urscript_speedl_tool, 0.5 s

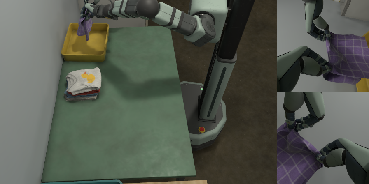R -287 894 1318, -63 77 1, -77 -63 -11, 0, tips 18 37 103, 17 50 106, 3 44 105, -11 41 102. L -288 896 1218, -63 77 7, 44 43 -79, 0, tips 14 -30 105, 16 -42 105, 4 -40 106, -11 -38 102. Base. Camera 1920, -1 79 62, 100 1 0

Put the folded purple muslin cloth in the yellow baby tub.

speedl(in_tool([0.001, 0.051, 0.093, -0.21, -0.02, 0.00]), a=5) # right
rq_move(255) # right
set_thumb([0.000, 0.000, 0.000]) # right
set_index([0.000, 0.000, 0.000]) # right
set_middle([0.000, 0.000, 0.000]) # right
set_ring([0.000, 0.000, 0.000]) # right
speedl(in_tool([-0.047, -0.022, 0.092, 0.13, -0.18, 0.02]), a=5) # left
rq_move(255) # left
set_thumb([0.000, 0.000, 0.000]) # left
set_index([0.000, 0.000, 0.000]) # left
set_middle([0.000, 0.000, 0.000]) # left
set_ring([0.000, 0.000, 0.000]) # left
set_base([0.000, 0.000, 0.000])
